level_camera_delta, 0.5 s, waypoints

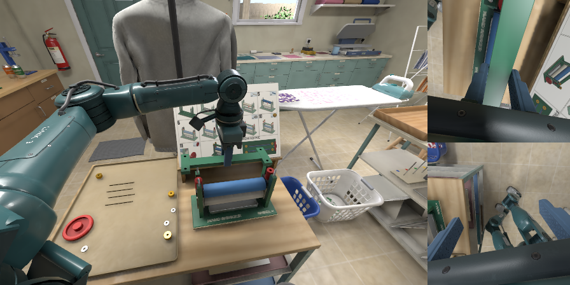R 391 223 90, 0 100 0, 42 0 -91, 110. L 36 332 374, -1 100 -1, -15 0 99, 30. Base. Head 21 36. Camera 578, 0 59 80, 100 0 0

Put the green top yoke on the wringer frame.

R500500500500500500500 L533517500500500499471 B500500500
